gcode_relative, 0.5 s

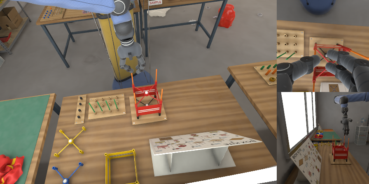R 595 -248 309, -4 11 -99, 42 90 8, 12, tips 0 -17 176, 15 18 179, -15 17 178. Base. Camera 1109 -499 869, -53 27 -80, 53 85 -7

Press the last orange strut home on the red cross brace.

G91 G1 X0.1 Y-0.4 Z-3.0 A0.0 B0.0 C0.0 S16.3
M100 (thumb) 0.0 -3.4 1.5
